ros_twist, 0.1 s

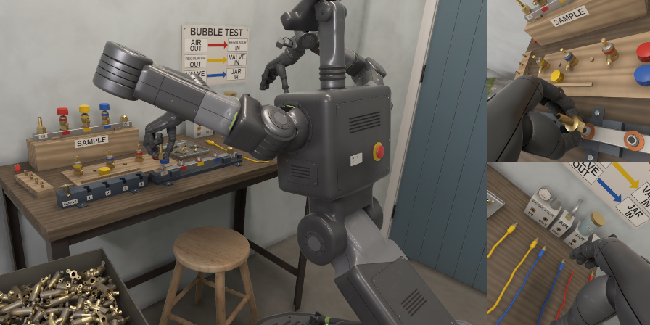R 453 -223 234, 0 0 -100, 100 0 0, 96, tips 15 -12 123, 21 106 124, 4 106 125, -13 107 122, -28 104 102. L 442 257 85, 0 0 -100, -80 -61 0, 14, tips 14 -34 124, 24 -64 126, 6 -61 125, -10 -43 56, -22 -42 51. Base. Camera -509 857 479, 67 -66 -35, -69 -73 6

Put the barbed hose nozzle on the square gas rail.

right_twist: {linear: {x: 0.000, y: 0.000, z: 0.000}, angular: {x: 0.00, y: 0.00, z: 0.00}}
right_gripper: {position: 0.096}
right_thumb: {thumb_x: 0.000, thumb_y: 0.000, thumb_z: 0.000}
right_index: {index_x: 0.000, index_y: 0.000, index_z: 0.000}
right_middle: {middle_x: 0.000, middle_y: 0.000, middle_z: 0.000}
right_ring: {ring_x: 0.000, ring_y: 0.000, ring_z: 0.000}
right_little: {little_x: 0.000, little_y: 0.000, little_z: 0.000}
left_twist: {linear: {x: -0.011, y: -0.003, z: -0.033}, angular: {x: 0.00, y: 0.00, z: -0.17}}
left_gripper: {position: 0.000}
left_thumb: {thumb_x: 0.000, thumb_y: 0.000, thumb_z: 0.000}
left_index: {index_x: 0.000, index_y: 0.000, index_z: 0.000}
left_middle: {middle_x: 0.000, middle_y: 0.000, middle_z: 0.000}
left_ring: {ring_x: 0.000, ring_y: 0.000, ring_z: 0.000}
left_little: {little_x: 0.000, little_y: 0.000, little_z: 0.000}
cmd_vel: {linear: {x: 0.000, y: 0.000}, angular: {z: 0.00}}
